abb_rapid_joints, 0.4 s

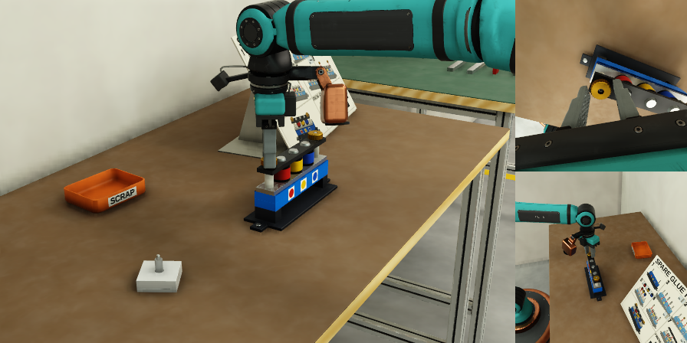R joints 23 -7 104 0 82 138, 545 -207 126, 0 0 -100, 33 -94 0, 35. Camera 205 878 573, 29 -87 -39, -95 -31 -1
MoveAbsJ [23.0,-6.9,104.2,-0.1,82.3,137.5], vmax, fine, tool0;
g_MoveTo 34.7;

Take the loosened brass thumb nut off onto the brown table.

MoveAbsJ [23.2,-6.7,103.9,0.3,82.8,166.7], vmax, fine, tool0;
g_MoveTo 0.0;
